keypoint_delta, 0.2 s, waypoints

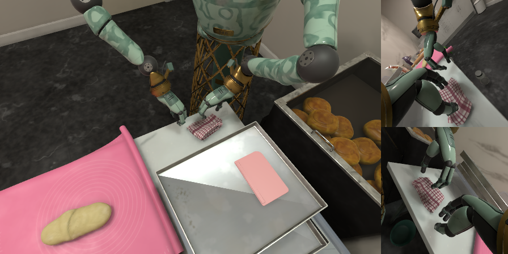R -50 604 414, 0 100 0, 70 0 -72, 15, tips 13 26 104, 18 53 105, 3 53 105. L 62 596 435, -9 100 -3, 87 10 48, 44, tips 13 -11 104, 18 -67 105, 4 -67 105. Camera 1355, -1 85 53, 100 1 0

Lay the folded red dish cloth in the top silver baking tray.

R500500500497501504503501497t500500500i500500500 L494499488512497511512503493t500500500i500500500m500500500
